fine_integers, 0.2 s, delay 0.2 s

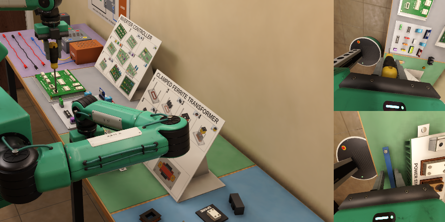R 400 12 12, 0 0 -100, 99 -16 0, 29. L 436 307 294, 0 -1 -100, 99 -15 0, 31. Camera -213 -1099 922, 57 66 -49, 77 -63 6
39992,1178,1201,-23877,-20399,-20,2892,43622,30719,29355,23842,20412,-98,3136

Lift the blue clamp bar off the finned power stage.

40339,1034,2803,-23873,-20382,-19,2977,43849,30714,29304,23848,20413,-115,0
